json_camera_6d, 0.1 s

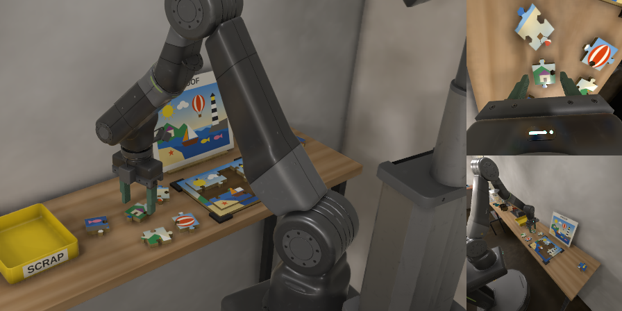R -219 110 1385, -5 87 50, 84 31 -44, 64. Base. Camera 822, 5 -87 -49
{"arm": {"position": [-0.219, 0.110, 1.385], "rotation": [0.536, -0.395, 0.746, 0.843, 0.306, -0.443], "gripper": 0.064}, "base": [0.000, 0.000, 0.000]}

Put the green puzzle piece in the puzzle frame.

{"arm": {"position": [-0.219, 0.114, 1.388], "rotation": [0.532, -0.396, 0.748, 0.845, 0.300, -0.442], "gripper": 0.064}, "base": [0.000, 0.000, 0.000]}
